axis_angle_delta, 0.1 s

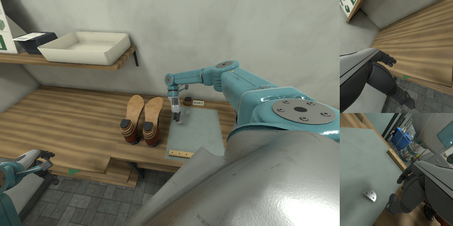R 406 -375 81, -1 0 -100, -79 61 1, 20, tips 16 22 106, 17 71 108, 6 44 75. L 482 183 186, 0 0 -100, -100 0 0, 96, tips 15 12 123, 21 -106 124, 4 -106 125. Base. Head -42 49. Camera 109 -52 627, 48 -44 -76, -67 -74 0

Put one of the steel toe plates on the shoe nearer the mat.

right position: -0.7 -2.2 -3.9; rotation: -0.76 -0.64 0.08 0.3; gripper: 2.0; thumb: 0.0 0.0 0.0; index: 0.0 0.0 0.0; middle: 0.0 0.0 0.0
left position: 0.0 0.0 0.0
base: 0.0 0.0 0.0
head: 0.2 0.0
